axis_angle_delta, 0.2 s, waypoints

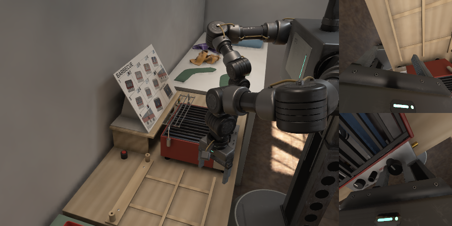R 337 -36 120, -1 -1 -100, -55 -83 1, 34. L 451 389 192, 0 0 -100, 76 -65 0, 94. Base. Camera 536 1084 859, 8 -84 -53, -99 -11 2

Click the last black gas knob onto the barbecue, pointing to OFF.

right position: 0.7 1.6 -0.5; rotation: 0.11 -0.13 -0.99 4.1; gripper: 2.4
left position: 0.0 -0.1 0.0
base: 0.0 0.0 0.0
